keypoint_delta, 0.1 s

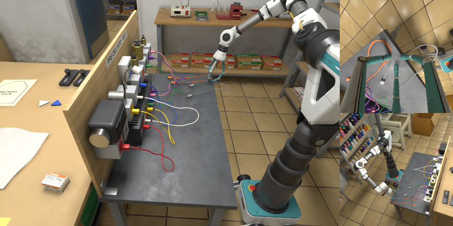R 283 725 1217, -23 97 -10, 38 0 -92, 28, tips 0 -23 200, 17 10 198, -17 9 199. Base. Camera 740, 0 64 77, 100 -1 0

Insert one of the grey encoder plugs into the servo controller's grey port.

R492478492498499505501499496t500502500i507503502m500500500 B500500500
